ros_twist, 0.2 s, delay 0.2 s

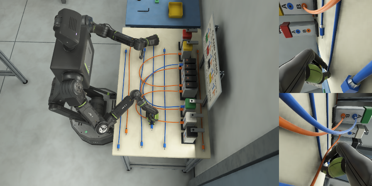R 490 -270 13, 4 -79 -61, 100 2 4, 0, tips 15 34 125, 16 54 126, 6 43 74, -10 40 66, -21 39 59. L 488 398 12, 3 79 -61, -100 1 -3, 0, tips 15 -36 125, 16 -55 126, 6 -44 72, -10 -40 64, -21 -39 58. Base. Camera 449 -786 1607, -3 42 -91, 100 4 -1

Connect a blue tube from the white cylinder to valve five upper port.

right_twist: {linear: {x: -0.108, y: -0.004, z: 0.051}, angular: {x: 0.00, y: 0.00, z: 0.00}}
right_gripper: {position: 0.000}
right_thumb: {thumb_x: 0.000, thumb_y: 0.000, thumb_z: 0.000}
right_index: {index_x: 0.000, index_y: 0.000, index_z: 0.000}
right_middle: {middle_x: 0.000, middle_y: 0.000, middle_z: -0.014}
right_ring: {ring_x: 0.000, ring_y: 0.000, ring_z: -0.009}
right_little: {little_x: 0.004, little_y: 0.003, little_z: -0.007}
left_twist: {linear: {x: -0.110, y: -0.012, z: 0.051}, angular: {x: 0.00, y: 0.00, z: 0.00}}
left_gripper: {position: 0.000}
left_thumb: {thumb_x: -0.002, thumb_y: 0.020, thumb_z: 0.006}
left_index: {index_x: -0.005, index_y: -0.020, index_z: 0.011}
left_middle: {middle_x: 0.000, middle_y: 0.000, middle_z: -0.009}
left_ring: {ring_x: 0.000, ring_y: 0.000, ring_z: -0.007}
left_little: {little_x: 0.000, little_y: 0.000, little_z: 0.000}
cmd_vel: {linear: {x: 0.000, y: 0.000}, angular: {z: 0.00}}
